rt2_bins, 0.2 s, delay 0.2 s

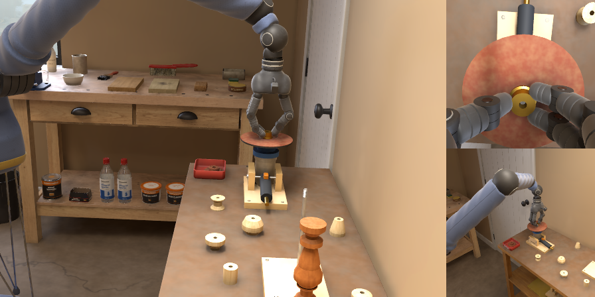R 489 -894 1054, 0 0 -100, -59 81 0, 16, tips 0 -20 176, 15 19 178, -15 19 178. Base. Camera -795 -1697 1504, 76 57 -32, 61 -79 4

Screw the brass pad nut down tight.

0 127 128 128 130 127 50 253 128 128 128 128 128 128 128 128 128 128 128 128
